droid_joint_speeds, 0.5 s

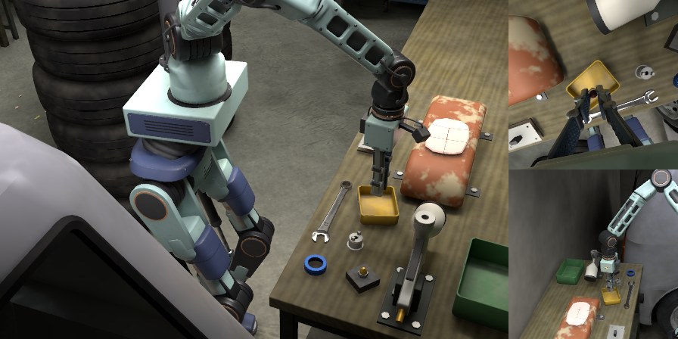R joints 53 49 55 114 -56 48 -131, 466 -85 78, 1 -1 -100, -25 -97 0, 16. Torso joints 402. Base. Camera 495 -1119 899, -23 76 -61, 96 26 -4

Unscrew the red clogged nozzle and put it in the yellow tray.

[-0.09, 0.15, -0.13, -0.02, -0.18, -0.10, 0.11, 1.00, 0.002, 0.000, 0.000, 0.000]
